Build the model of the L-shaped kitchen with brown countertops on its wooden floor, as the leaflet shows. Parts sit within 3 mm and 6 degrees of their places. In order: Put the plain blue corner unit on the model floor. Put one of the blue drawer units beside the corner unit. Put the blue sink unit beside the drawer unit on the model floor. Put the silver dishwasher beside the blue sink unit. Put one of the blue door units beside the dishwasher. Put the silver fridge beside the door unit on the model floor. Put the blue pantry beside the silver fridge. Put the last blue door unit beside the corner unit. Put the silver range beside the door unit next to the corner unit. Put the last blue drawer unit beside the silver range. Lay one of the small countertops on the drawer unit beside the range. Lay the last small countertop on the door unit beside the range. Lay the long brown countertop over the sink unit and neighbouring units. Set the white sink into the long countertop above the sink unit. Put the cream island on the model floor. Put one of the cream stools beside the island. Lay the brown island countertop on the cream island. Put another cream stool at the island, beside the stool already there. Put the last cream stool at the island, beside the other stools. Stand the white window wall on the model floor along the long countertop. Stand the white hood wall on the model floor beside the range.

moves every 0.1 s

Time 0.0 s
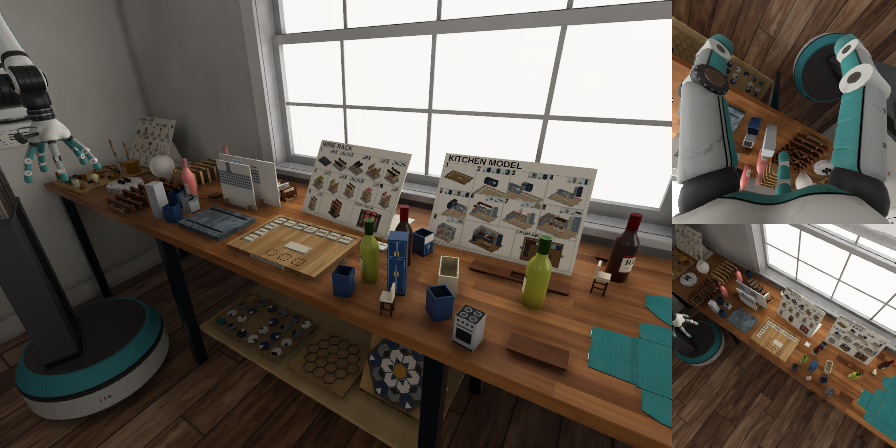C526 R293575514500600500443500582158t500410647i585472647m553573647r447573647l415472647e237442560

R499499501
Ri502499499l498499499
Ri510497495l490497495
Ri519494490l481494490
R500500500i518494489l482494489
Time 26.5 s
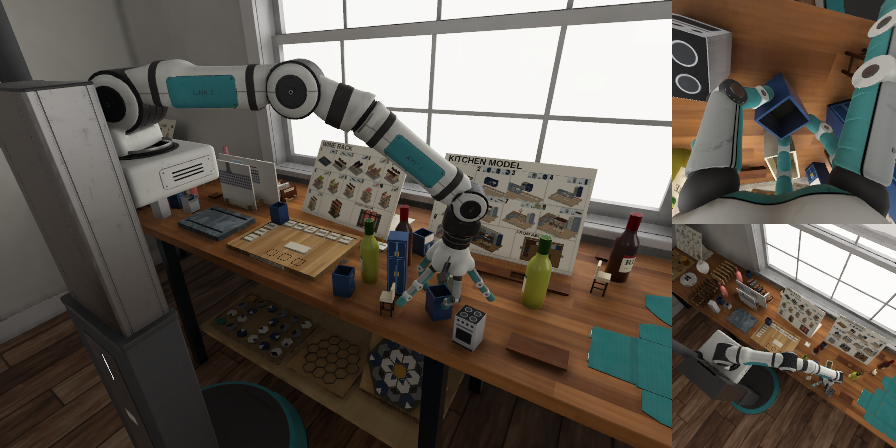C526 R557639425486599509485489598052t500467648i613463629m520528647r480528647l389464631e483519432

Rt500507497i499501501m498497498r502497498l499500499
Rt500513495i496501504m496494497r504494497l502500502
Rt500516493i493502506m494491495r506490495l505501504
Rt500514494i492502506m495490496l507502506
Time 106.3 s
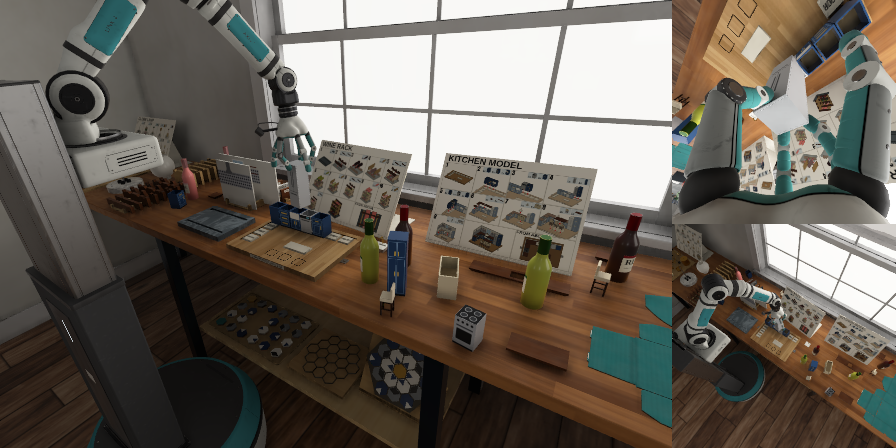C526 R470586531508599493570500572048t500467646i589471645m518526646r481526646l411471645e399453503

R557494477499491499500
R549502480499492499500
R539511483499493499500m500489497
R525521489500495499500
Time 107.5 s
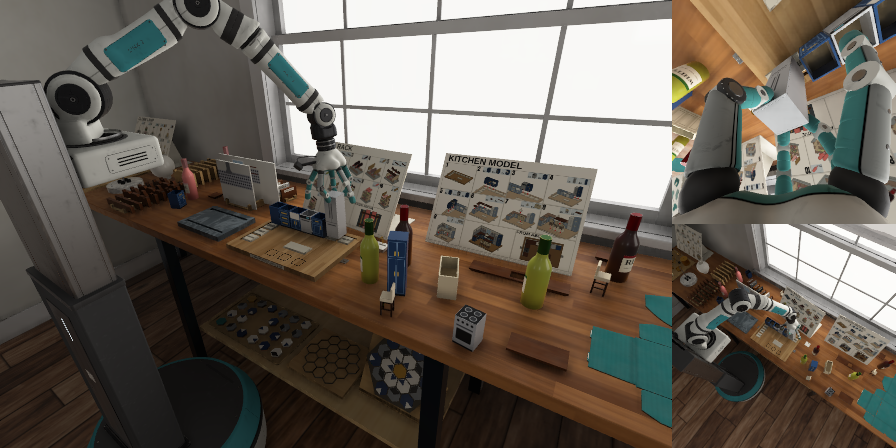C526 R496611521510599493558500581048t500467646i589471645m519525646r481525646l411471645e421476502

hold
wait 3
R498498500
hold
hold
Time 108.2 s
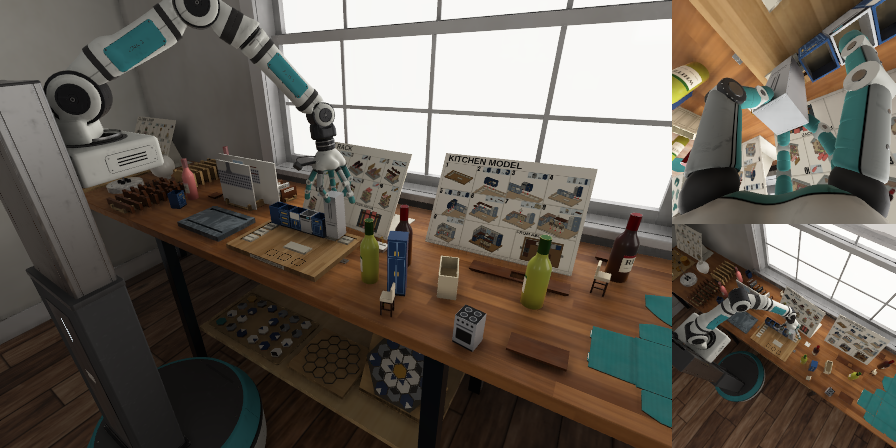C526 R495611521510599493558500581048t500467646i589471645m519525646r481525646l411471645e421476502

hold
R499492500
R499486500t500514494m501490497r499490497
R499487500
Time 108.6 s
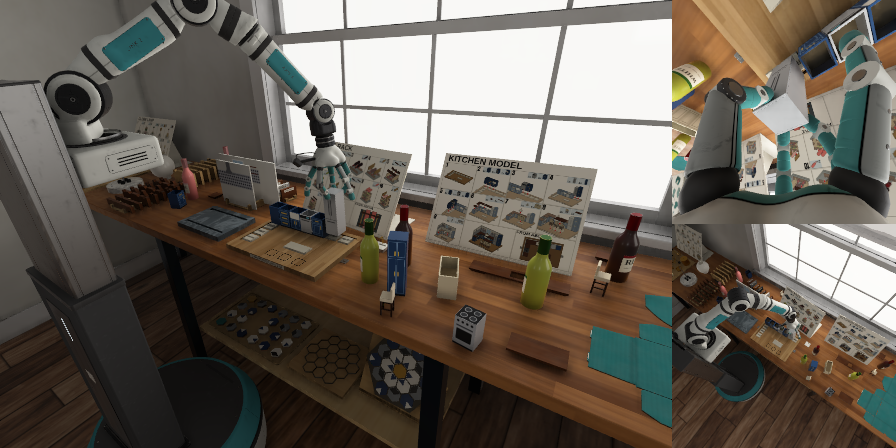C526 R495607521510599493558500581048t500467646i589471645m519525646r481525646l411471645e420474502

R499493500500500501500
R499504500
R499512500500499501500
R499511500
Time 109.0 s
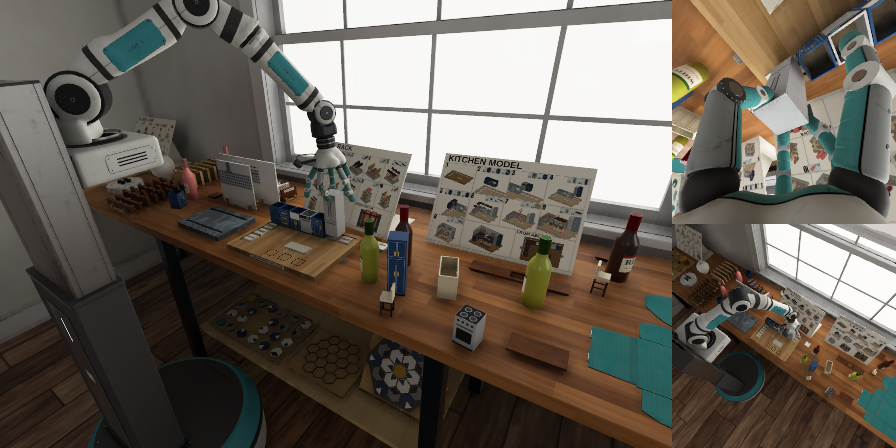C526 R495610521509599493558501582048t500466646i589471645m519525646r481525646l411471645e420476502

R499504500500500500500
hold
hold
hold
R498500500
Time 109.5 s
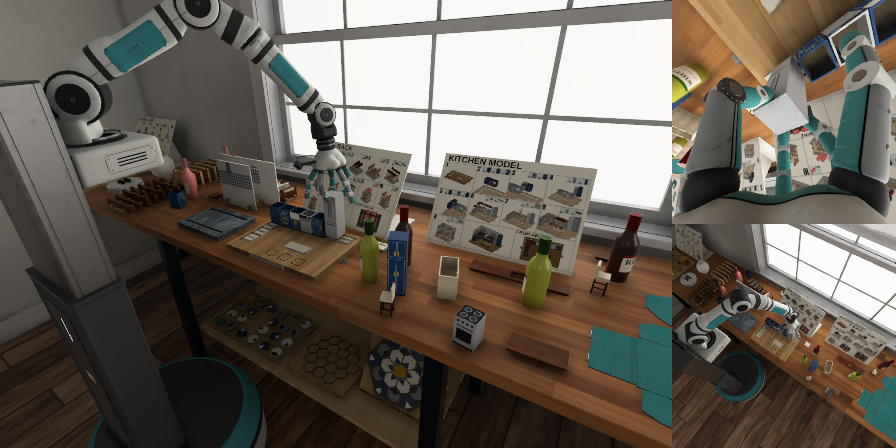C526 R495611522509599493558501582048t500466646i589471645m519525646r481525646l411471645e421477502

R496502501
R495503502
R495503502
R496503502
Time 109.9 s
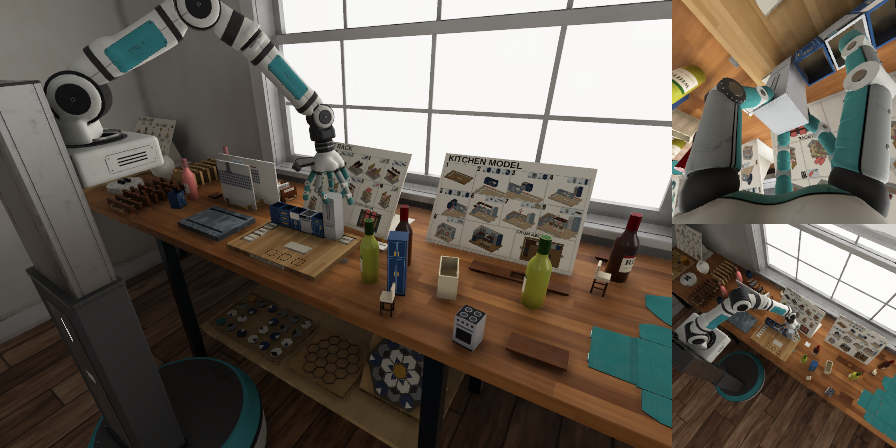C526 R494612522509599493558501582048t500466646i589471645m519525646r481525646l411471645e421477503

R497503502
R498503501
R499504500
R499504499
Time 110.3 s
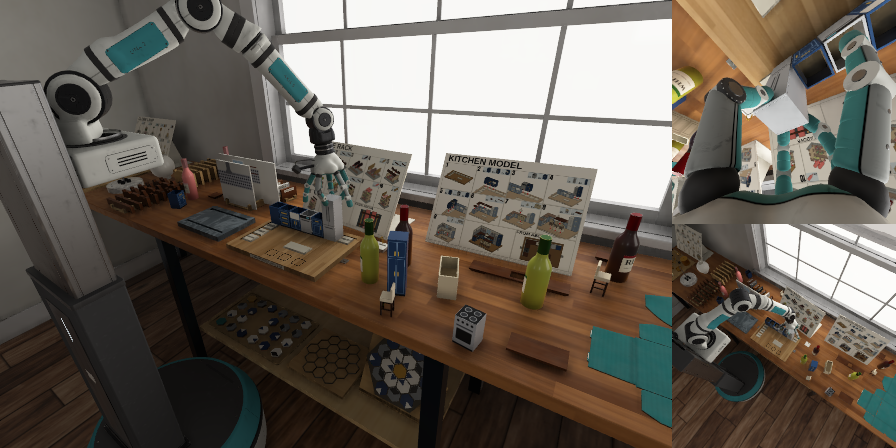C526 R493614523509599493558501582048t500466646i589471645m519525646r481525646l411471645e421478504

R499502499
Rt500515494m502490497r498490498
hold
hold
R499499499
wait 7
Rt500511496m500494498r500494498
Rt500503499m500498500r500498500
Rt500499500m501500500r499500500
Rm501500500r499500500
Rt500499500m501501500r499501500
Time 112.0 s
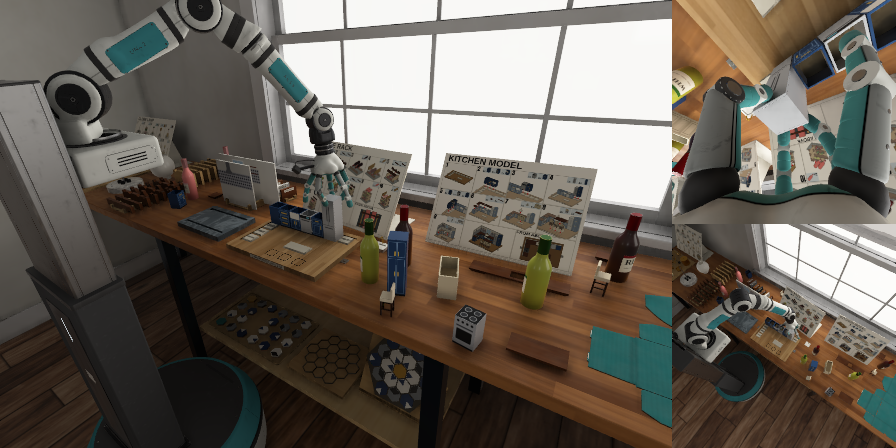C526 R493614523509599493558501582052t500464647i589471645m519527646r480527646l411471645e421478504

Rm501501500r499501500
Rt500497500i503499499m503503500r497503500l497499499
Rt500496500m503503500r497503500
Rt500498500i505498498l495498497
Ri512496493m501502500r499502500l489496493
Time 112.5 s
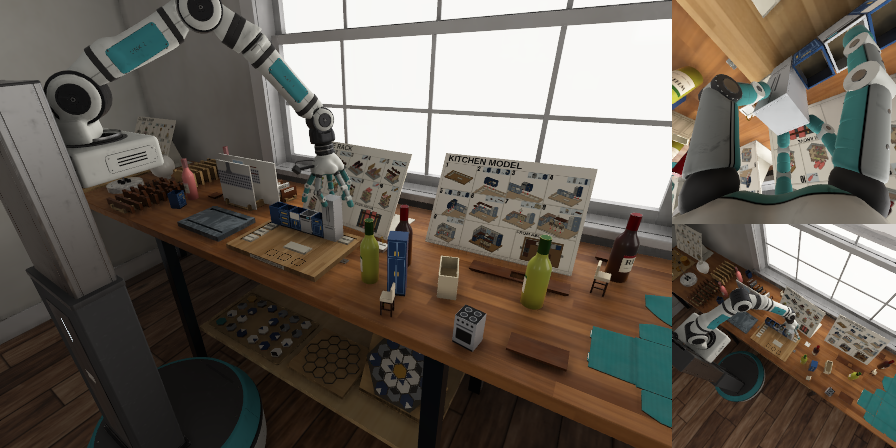C526 R493614523509599493558501582060t500461647i594470643m522530646r477530647l407470643e421478503

R499497500t500499500i514495491m501502500r499503500l485495489
R499492500t500498500i513496491m502503500r499503500l487496491
R499487499i510497492l490497492
R500483497i507498494l493498494
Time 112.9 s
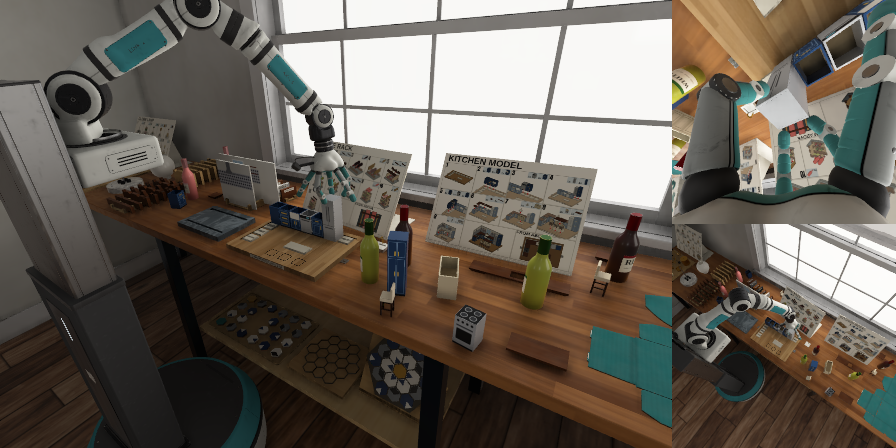C526 R493611523509599493558501582065t500459647i609465632m524533646r476533647l391465632e420477503

R501481495t500498500m501502500r499502500
R503482493t500498500r498502500
R506484489500499500500
R509486483500497500500i501500499r499501500
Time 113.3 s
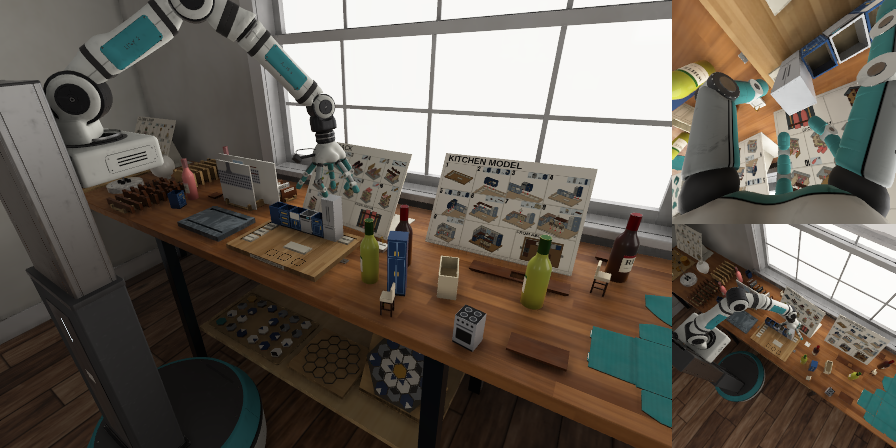C526 R495604519509599493557501582069t500457647i612464630m525534646r475534647l388464629e419473501

R513487477501497500500l499500500
R518489468500496500500
R522492460500495500500
R526493454500494500500
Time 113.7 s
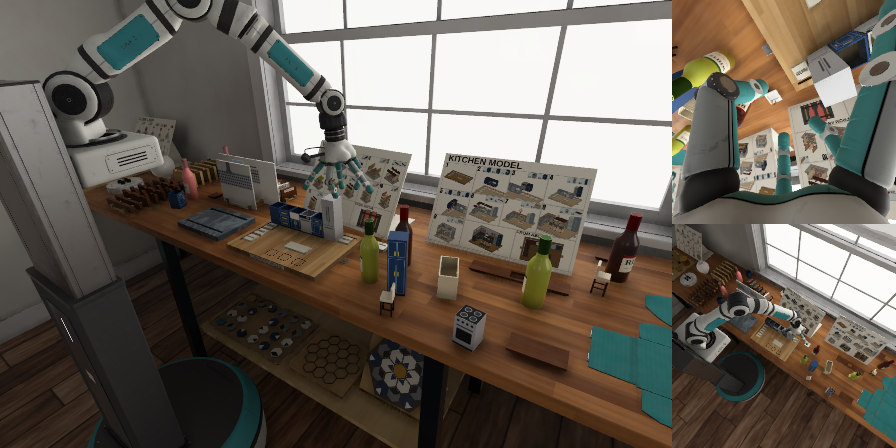C526 R504600504509599494551500586069t500457647i612464629m525534646r475535647l387464629e421472494

R530493450500493499500
R530493448500492499500
R530492448500492499500
R530491448500492499500
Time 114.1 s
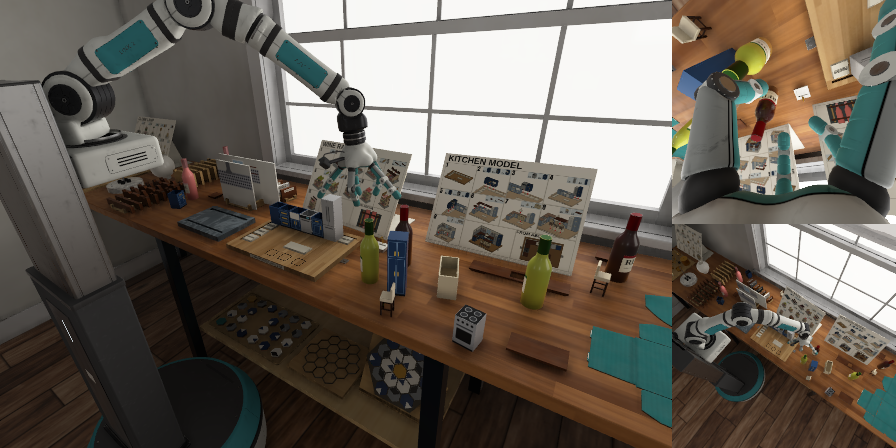C526 R518597482510599496541500591069t500457647i612464629m525534646r475535647l387464629e425478482

R530492448499492499500
R529493448499493499500
R528493451500493499500
R525496456500495499500
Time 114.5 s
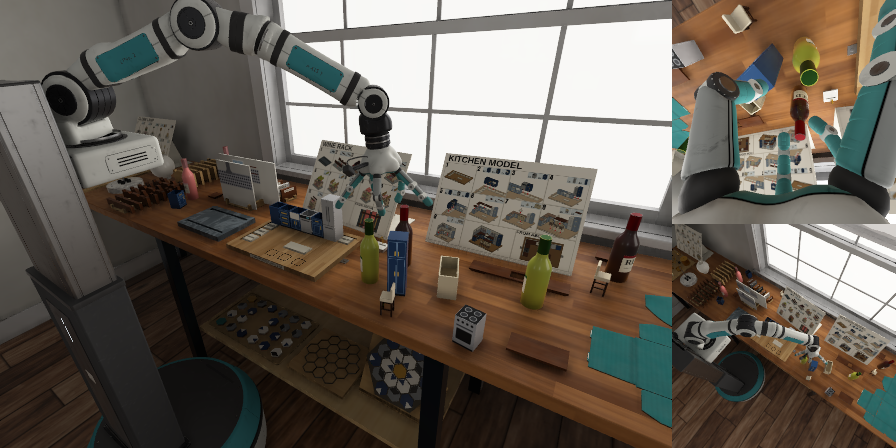C526 R530595461511599497530500595069t500457647i612464629m525534646r475535647l387464629e430488472

R521501463499496499500
R513508475
R507513486500499499500
R502510495
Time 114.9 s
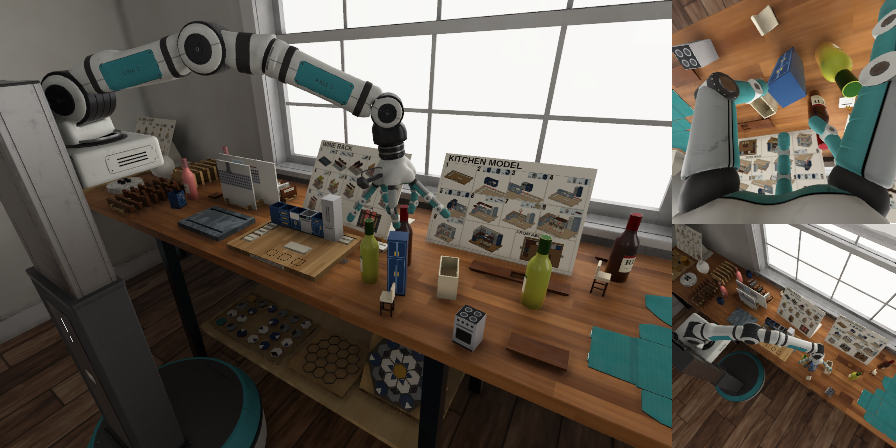C526 R536599451511599497528500596069t500457647i612464629m525534646r475535647l387464629e434500466

R500504498
hold
hold
R498500500
R498509501
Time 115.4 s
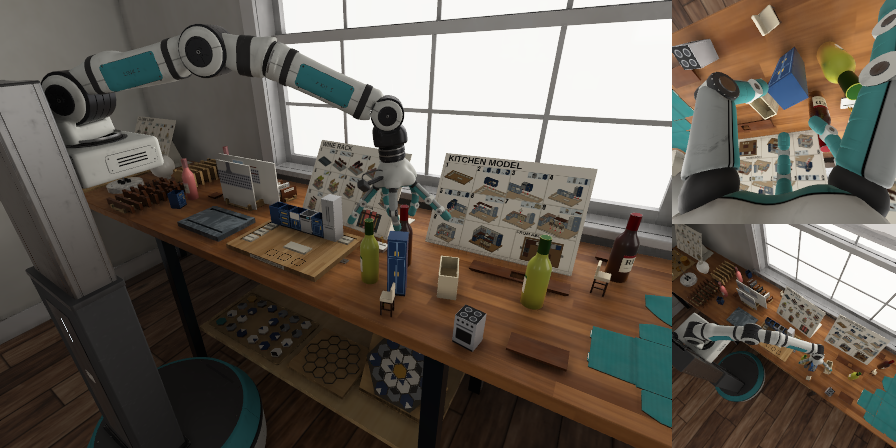C526 R536600451512599497528500596069t500457647i612464629m525534646r475535647l387464629e434501466

R498519501499500500500
R498525501
R498524501500500500500t500502500m499499500r501499500
R498519501t500506500m497496500r503496500
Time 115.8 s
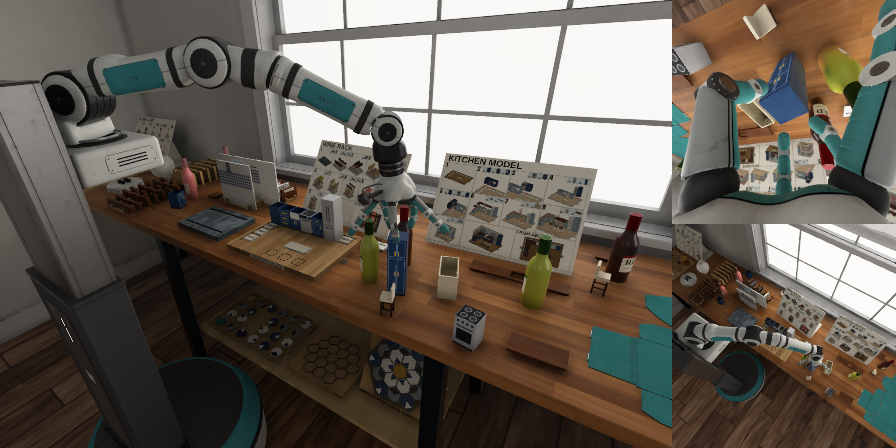C526 R536609451511599496528501596069t500458647i612464629m525534646r475535647l387464629e435508466

R498512500t500509500m495494500r505493500
R499505500t500510500m494492500r506491500
Rt500505500m494492500r506491500
Rt500501500m498496500r501498500
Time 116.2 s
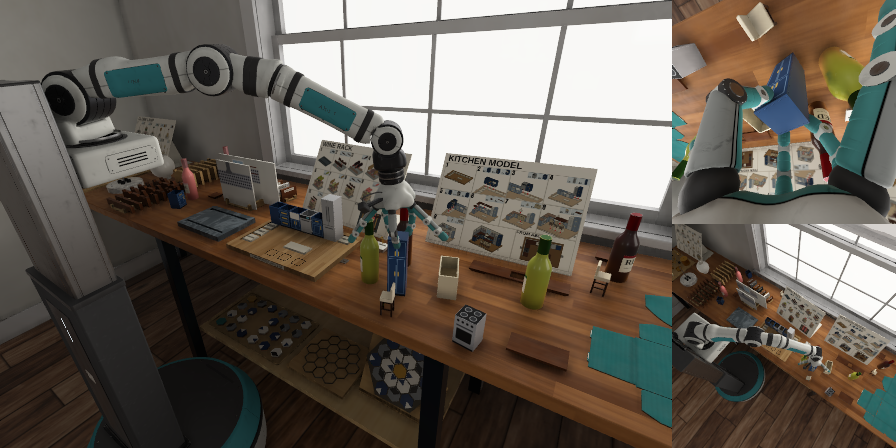C526 R536613451511599496528500596051t500466647i612464629m519527647r480527647l387464629e436511466

Rt500505498m500499499r501498499
Rt500511496i496501503m498496498r503495497l503501502
Rt500516494i494502505m495492496r506491495l506502505
Ri494502505m495491496r506490495l506502505
Rt500514494i494502505m495490496r506489496l506502505
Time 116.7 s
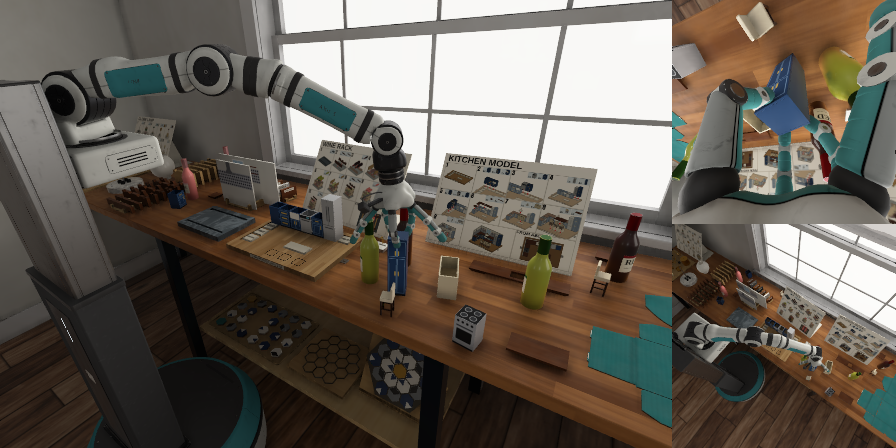C526 R536613451511599496528500596049t500468647i608465633m518527646r482527646l392465633e436511466

Ri494502505r505489496l506502505
Ri494502504l506502504
R499494499i494502504l506502504
R499486499i493502504r504488496l507502504
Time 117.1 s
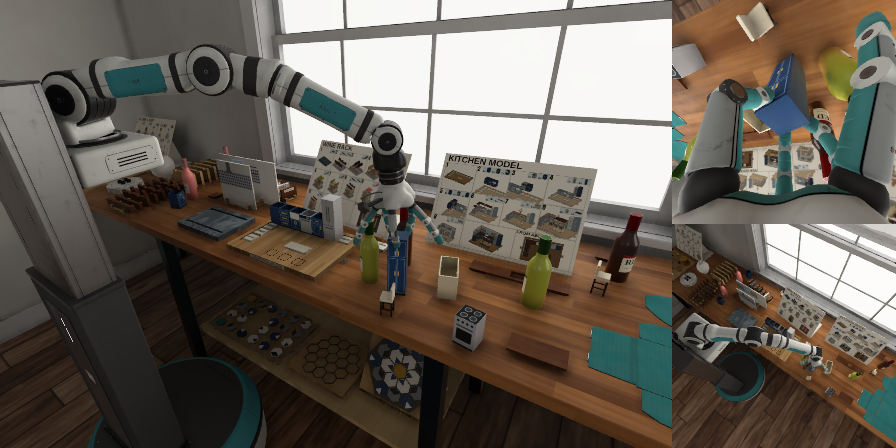C526 R536613451511599496528500596049t500468646i600468639m518527646r482527646l400468639e435510466

R498476500i493502504m496489496l507502504
R498467500i494502504l507502504
R498458500i495501503l507502504
R498450500i495502503
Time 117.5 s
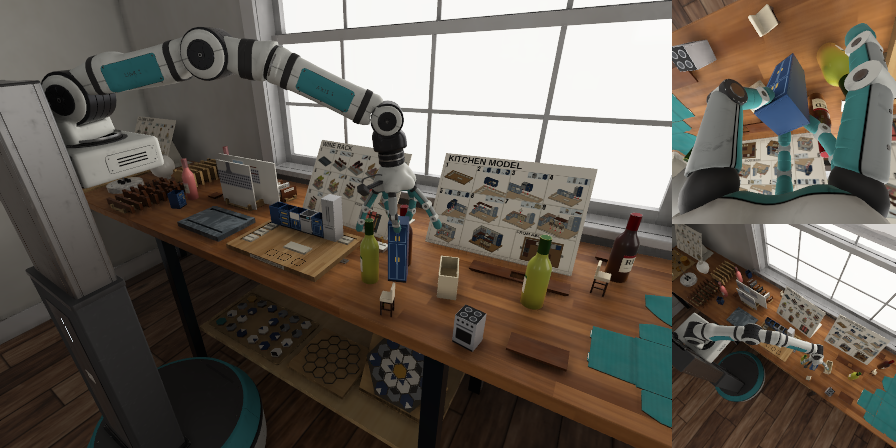C526 R536600451512599496528500596049t500468647i593470643m518527646r481527646l408470644e434501466

R499443500
R499438500
R498436500
R498436500
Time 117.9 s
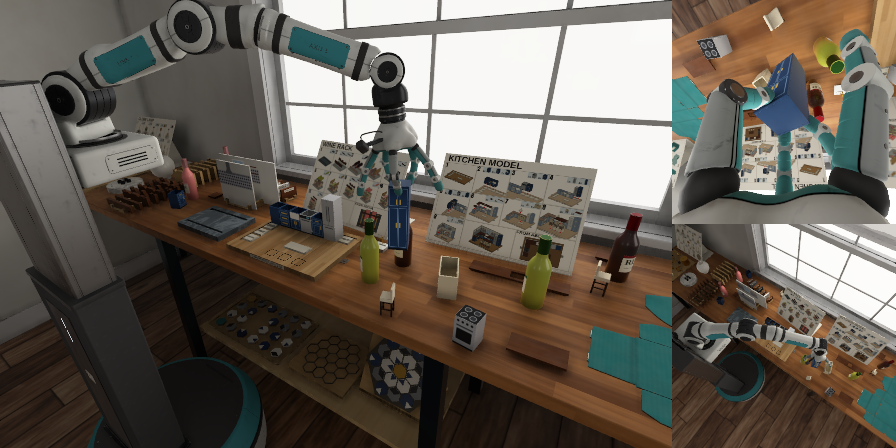C526 R536575451512599496528500596049t500468647i590471645m518527646r481527646l410471645e430488467

R494444508500501500500
R487456522500503501500
R480474537500505501500
R475493547500507500500i499500500m497489496r503488496
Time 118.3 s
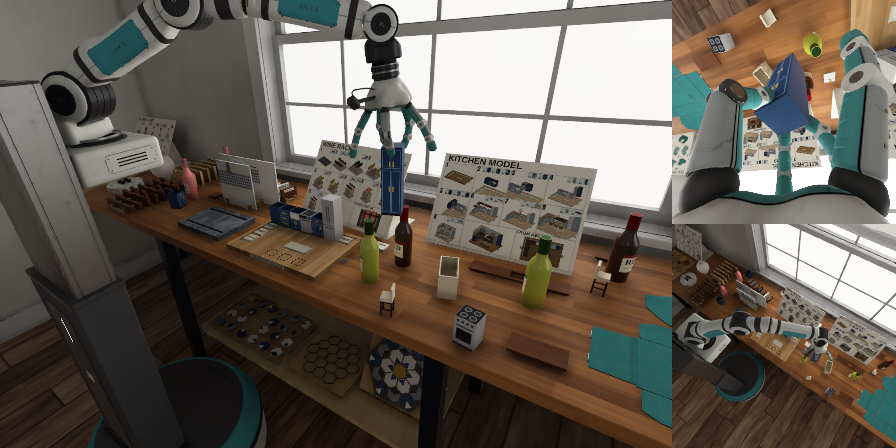C526 R532556460511599496532500595049t500468647i590471645m518527646r481527646l410471645e424476471

R472506553500508500500
R471511554500509501500
R471512554501509501500
R471511554501509500500
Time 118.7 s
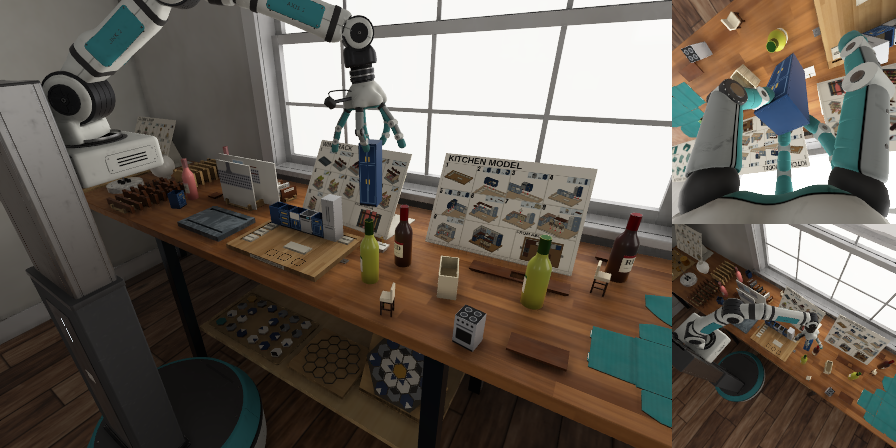C526 R520561483510599494544501590049t500468647i589471645m518527646r481527646l410471645e417466481

R471510553500509500500
R472511551500508500500
R475514545501507500500
R480518536501506500500
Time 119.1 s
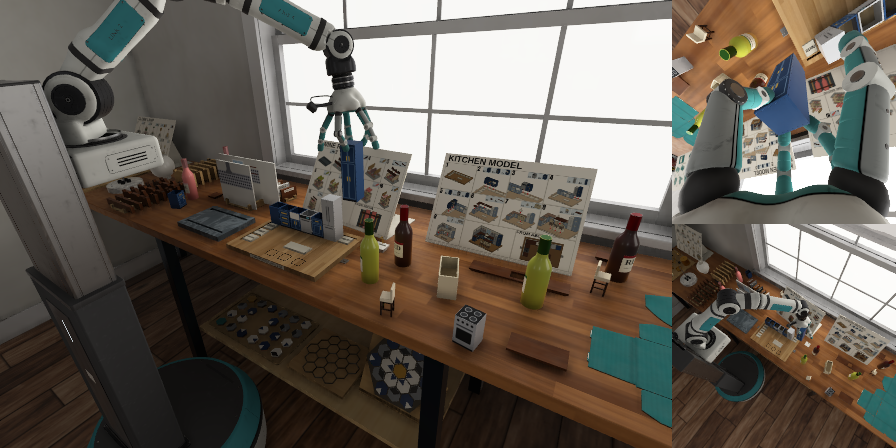C526 R509566505510599493555500584049t500468647i589471645m518527646r481527646l410471645e412461491

R486523526500504501500
R491529516500503501500
R495536508m498488496r502487496
R497544503
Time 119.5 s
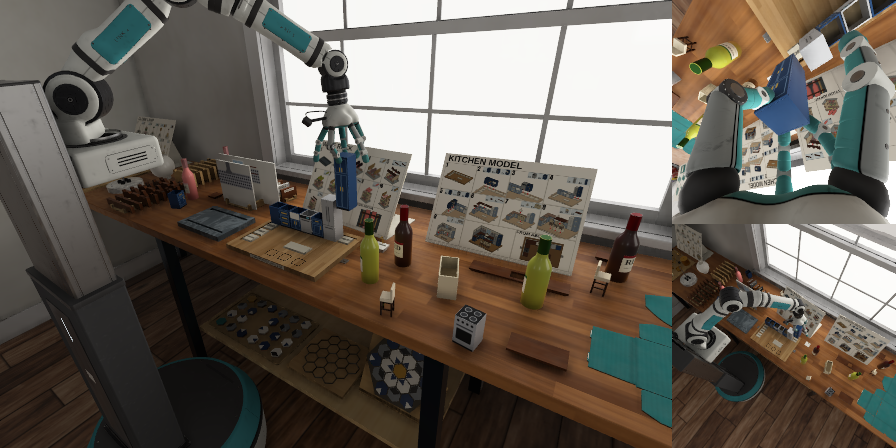C526 R505579513509599493559501581049t500468647i589471645m518527646r481527646l410471645e415465495

R498548500
R498546499
R498539499
R499531500
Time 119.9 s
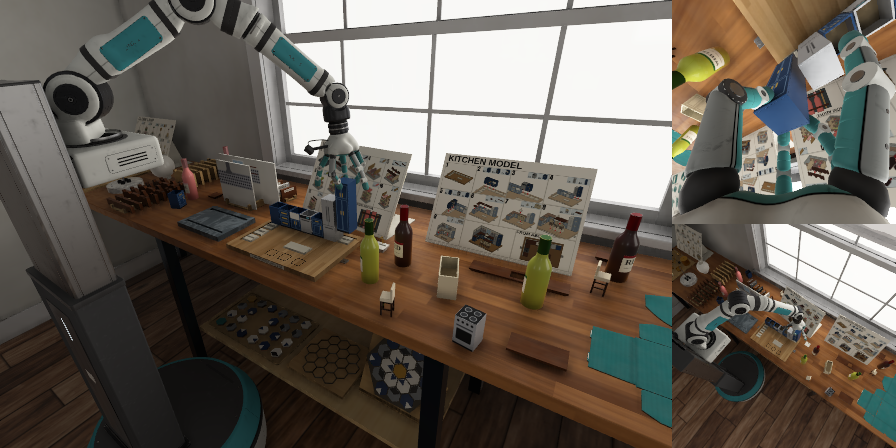C526 R505599514508599493559501581048t500467647i589471645m518526646r481526646l410471645e421475497

R499520500
R499509500
hold
R498499499
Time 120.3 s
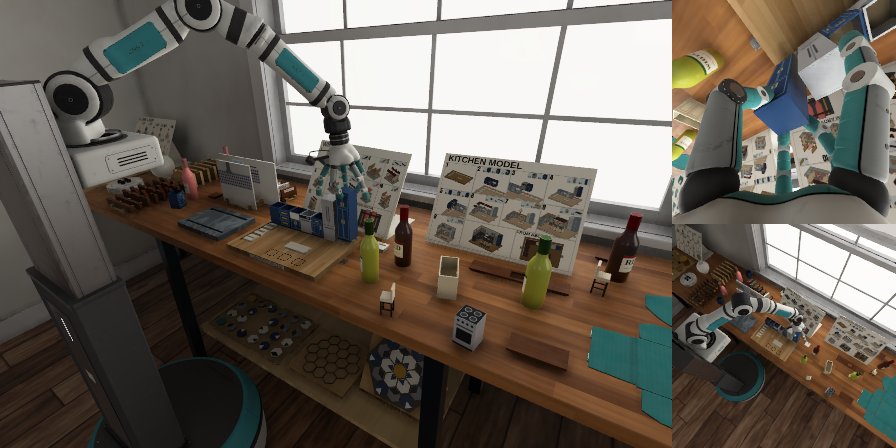C526 R505605514509599493559501581048t500467647i589471645m518526646r481526646l410471645e423478498

hold
hold
R499498500
R498499501m499489496r502488496
R496500502
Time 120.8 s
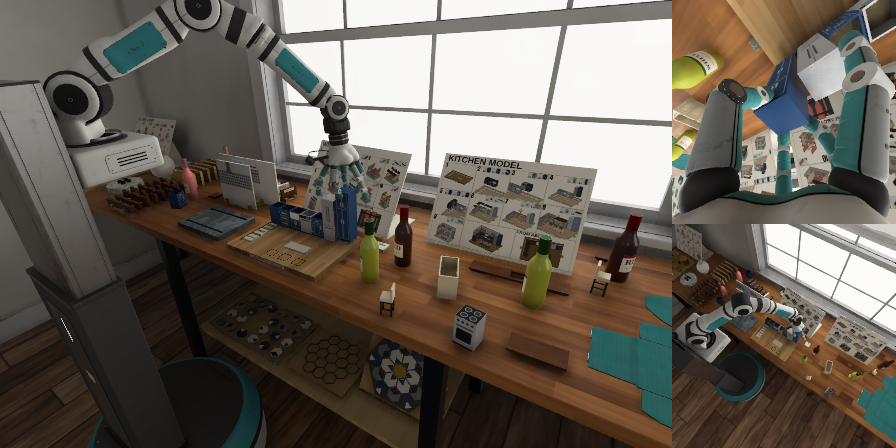C526 R505605514509599493559501581048t500467647i589471645m518526646r481526646l410471645e423478498

R495502502
R495502502
R496503502
R496503502499500500500
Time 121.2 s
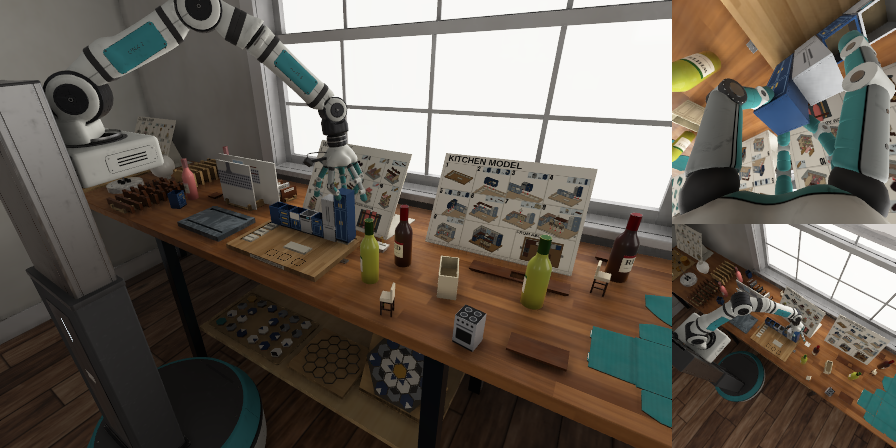C526 R504607515509599493559501581048t500467647i589471645m518526646r481526646l410471645e423478498

R497504501
R498504500
R499504500
R499502500
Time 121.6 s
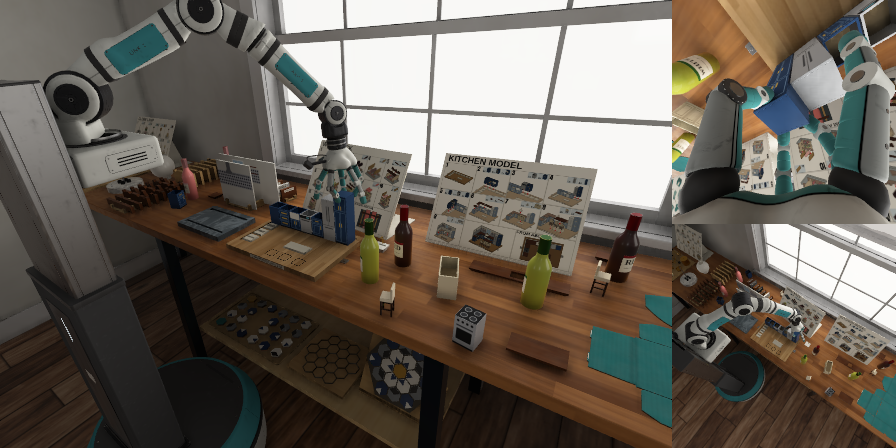C526 R503609515509599492559501581048t500467647i589471645m518526646r481526646l410471645e424480499

Rm500489497r501488496
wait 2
Rt500509497m499494498r501493498
Rt500502500m500499500r500499500
Rt500499500m500501500r499500500
Rm501500500r499501500
Rt500500499m501500500
Rt500499500m501501500r499501500
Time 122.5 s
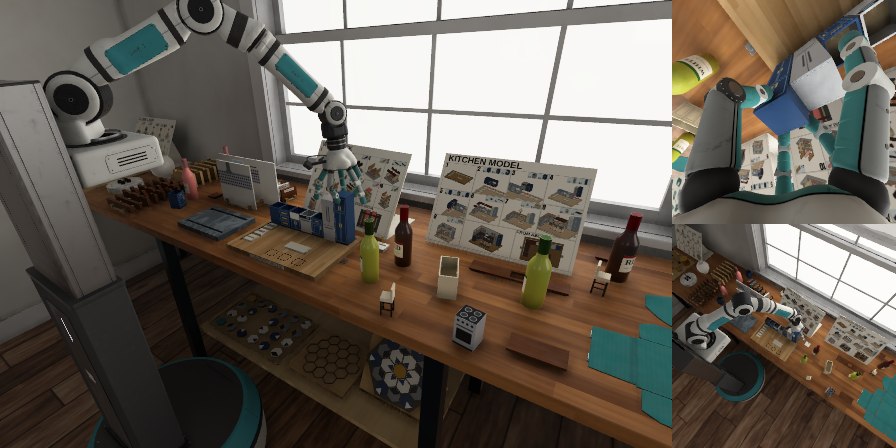C526 R503609515509599492559501581052t500465647i589471645m519527646r480528647l410471645e424480499

Rt500496500m503503500r497503500
Rt500495500i511496494m504505500r497504500l490497494
Rt500497500i516495491m503503500r498503500l487496492
Ri516495490l484495490
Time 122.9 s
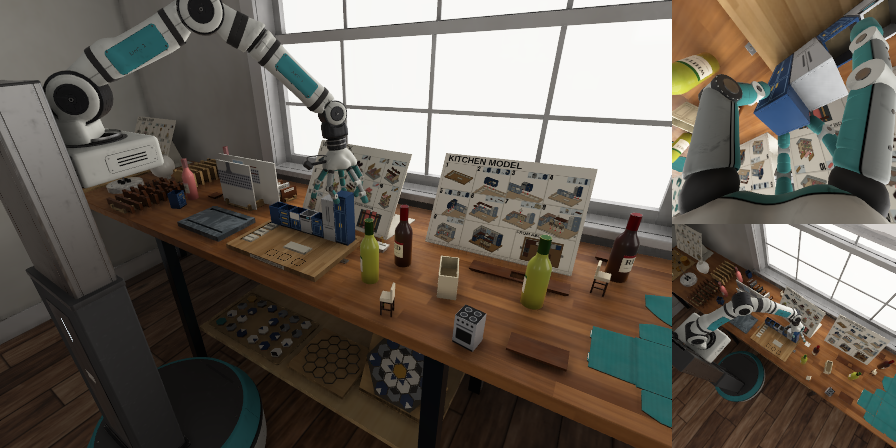C526 R503609515509599492559501581062t500461647i601467639m523531646r477531647l401468639e424480499

R499496500t500499500i513496490m502502501r499502500l488496491
R499489500t500498500i509497493l490497492
R497483500i506498495m501501500
R495481501l496498496
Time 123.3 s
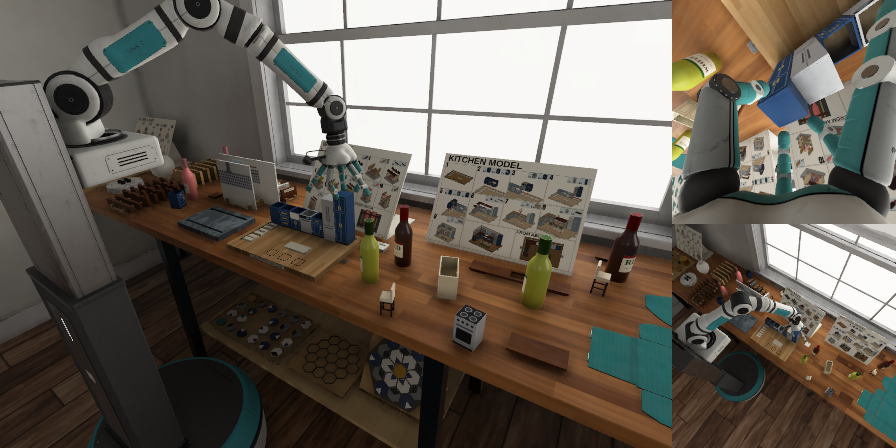C526 R503604515509599492559501581065t500459647i612464630m524533647r476533647l389464631e422477499

R492482503t500498500m501502500r499502500l498499498
R489483506i502499498
R484487508500499501500r499502500
R478492511m501501500
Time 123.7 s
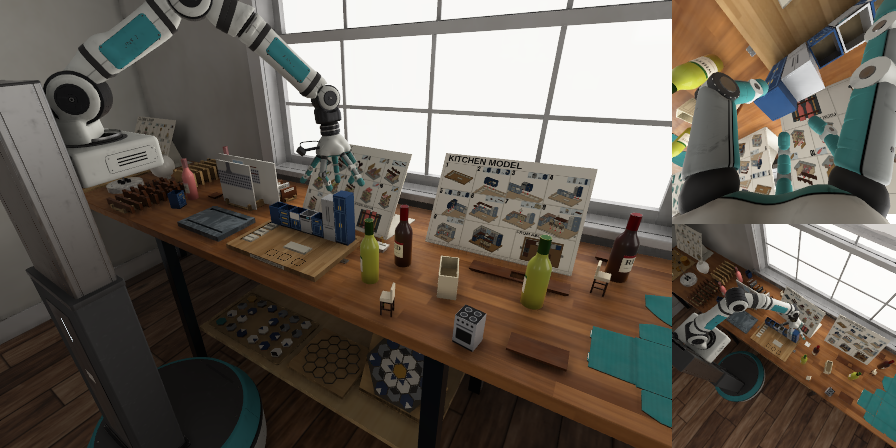C526 R498599518508599492558502582069t500457647i612464630m525534647r475535647l387463629e418471499

R471496515501499501500
R462500520501498501500
R455503524500498501500
R448505528500497502500
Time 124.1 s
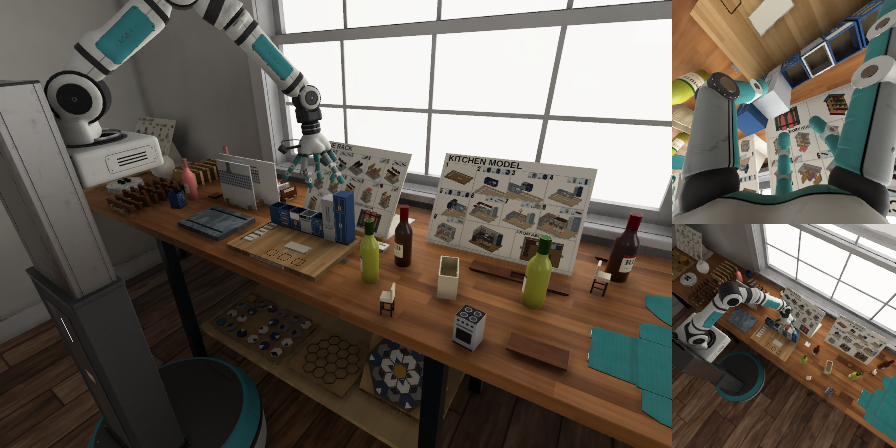C526 R481599528507599493556502583070t500457647i613463629m525535647r475535647l387463629e412465503

R445505531501497502500
R444505531501497502500
R444505530501497502500
R445506530501497503500
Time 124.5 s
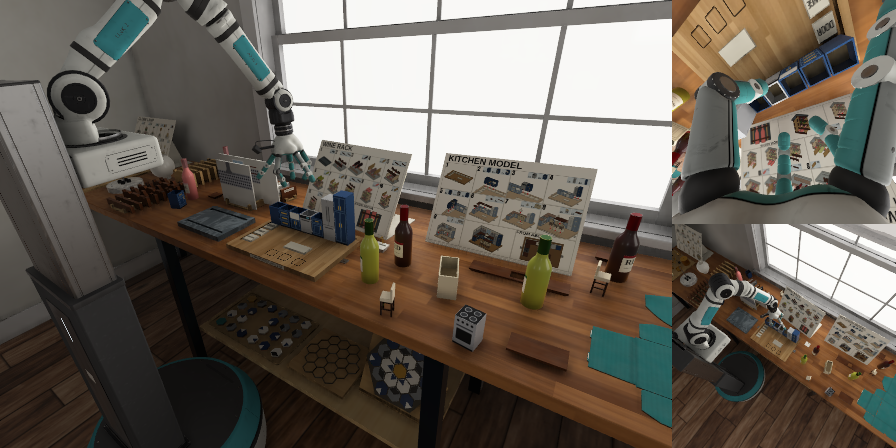C526 R457602542505600494552502586070t500457647i613463629m525535647r475535647l387463629e403459511

R445506530501497503500
R445506530502496503500
R444505530502496503500
R445505530501496503500
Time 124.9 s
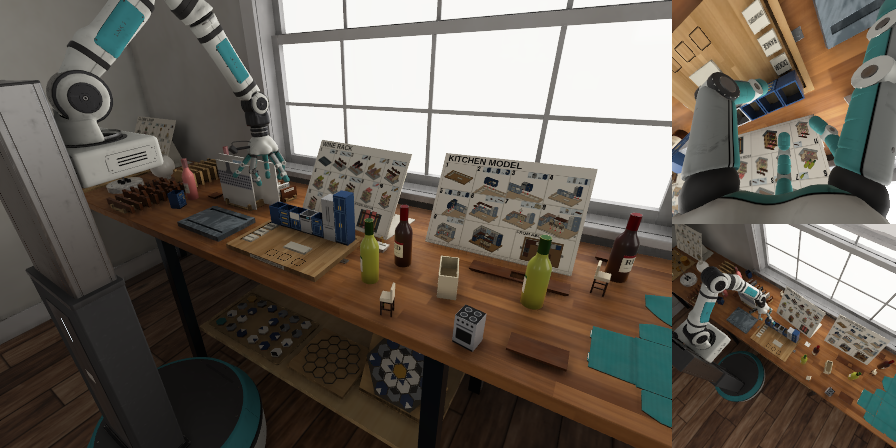C526 R434605555502600496547503588070t500457647i613463629m525535647r475535647l387463629e393457518

R445506531501496503500
R445506530502496503500
R445506530502496503500
R445506530502496503500
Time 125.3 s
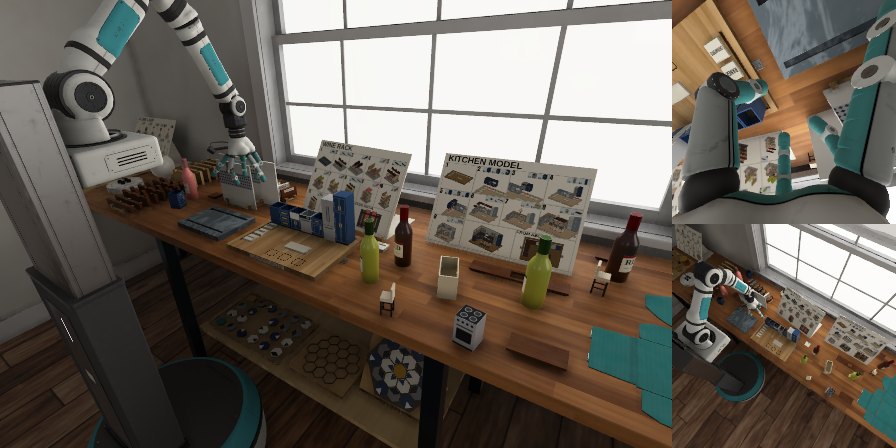C526 R410608569499600497542503591070t500457647i613463629m525535647r475535647l387463629e383457527

R445506530502496503500
R445506530502496503500
R446505531502496503500
R446505531502497503500
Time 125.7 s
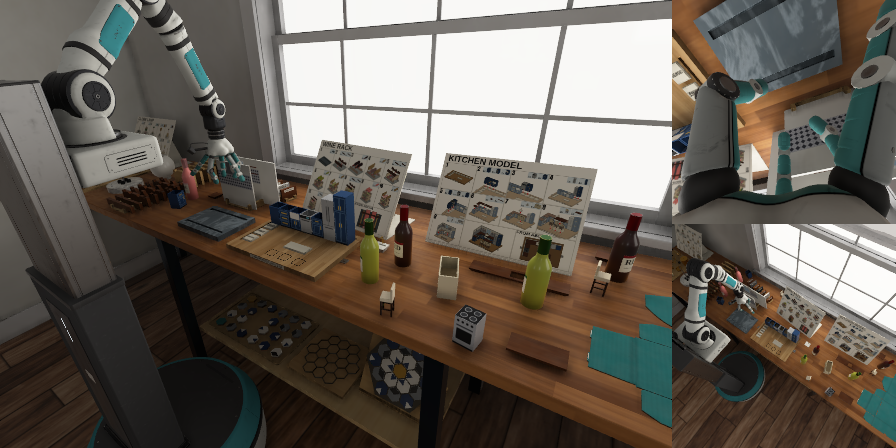C526 R386610583496600499536502593070t500457647i613463629m525535647r475535647l387463629e372459535

R446506530502497503500
R446506530502496503500
R445505531502496503500
R445505531502497503500
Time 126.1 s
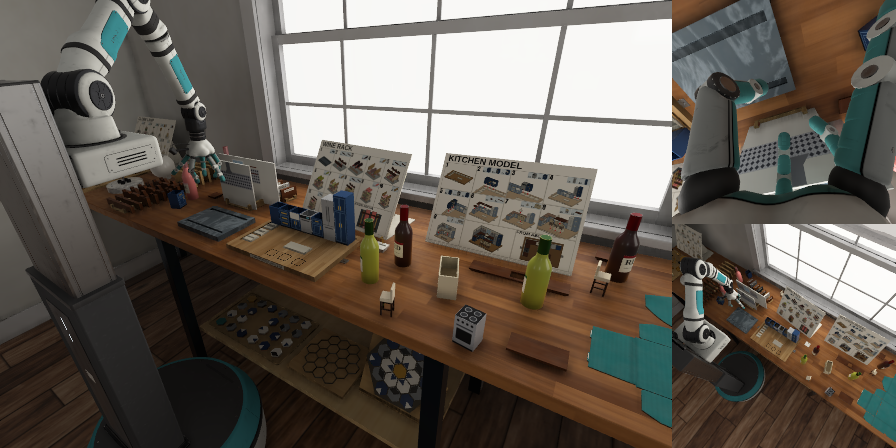C526 R362613596493600500531502595070t500457647i613463629m525535647r475535647l387463629e360463543

R446506531502497503500
R446505531502497502500
R446505531502497502500
R446505531502497502500
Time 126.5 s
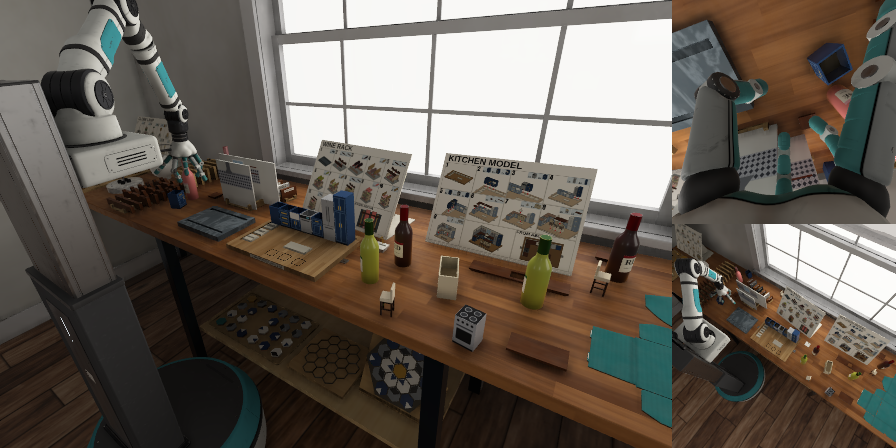C526 R339616610491600502527501596070t500457647i613463629m525535647r475535647l387463629e348469549

R449506529501497502500
R454508525501498502500
R464511519501498502500
R477515512
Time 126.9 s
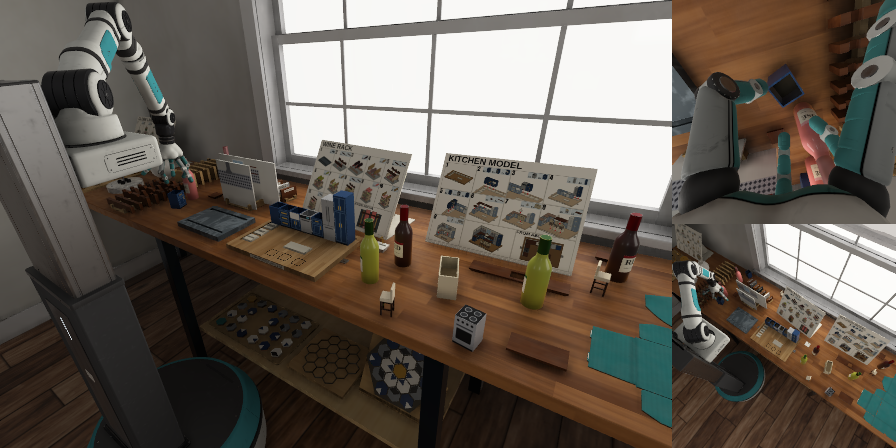C526 R321621621489599502524501597070t500457647i613463629m525535647r475535647l387463629e338478554

R489516506
R496510502501500501500
hold
R501499498
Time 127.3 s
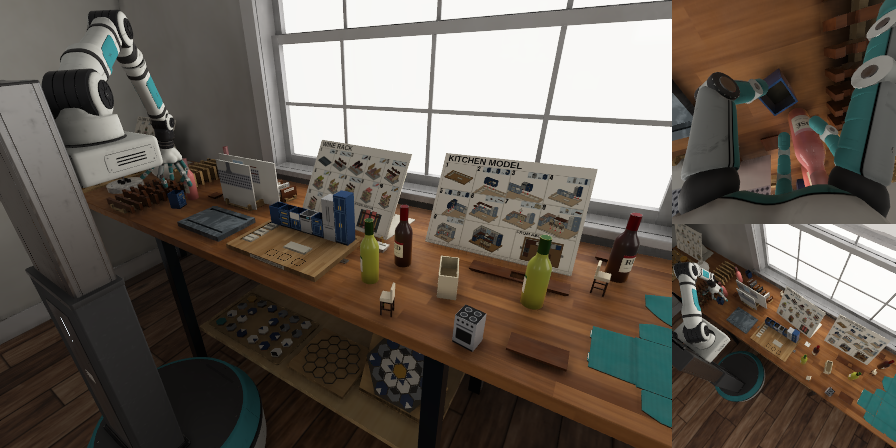C526 R319624622488599502524500597070t500457647i613463629m525535647r475535647l387463629e336483557

R501499498
hold
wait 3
R501499498
R502499498
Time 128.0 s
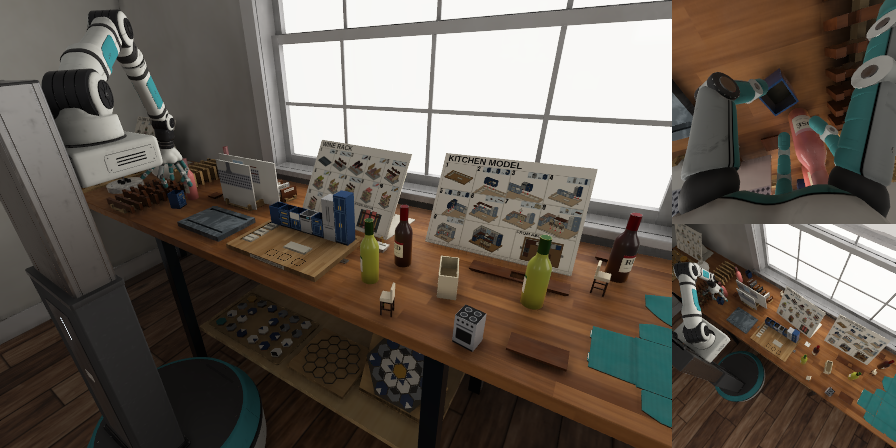C526 R319625622488599503524500597070t500457647i613463629m525535647r475535647l387463629e336483556

hold
hold
hold
R501509499500502500500
R503519499501504500500
